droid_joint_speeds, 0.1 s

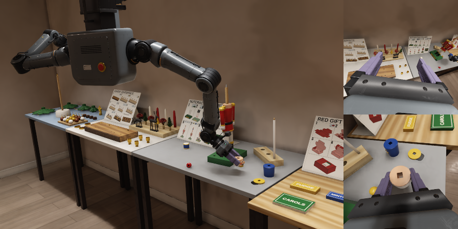R joints 3 69 -63 89 -18 -70 -13, 230 -627 858, 7 -77 -64, -100 -9 -1, 48. L joints 112 115 -79 121 -61 34 -101, 385 452 1428, 69 -55 -48, -62 -78 0, 94. Torso joints 610. Base. Camera -1369 -1187 1532, 84 49 -23, 49 -87 -7

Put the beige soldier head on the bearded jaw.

[0.59, 0.47, -1.22, 0.52, 1.52, 0.14, -1.18, 0.59, 0.00, 0.00, 0.00, 0.01, 0.00, 0.00, 0.01, 0.00, -0.001, 0.000, 0.000, 0.00]
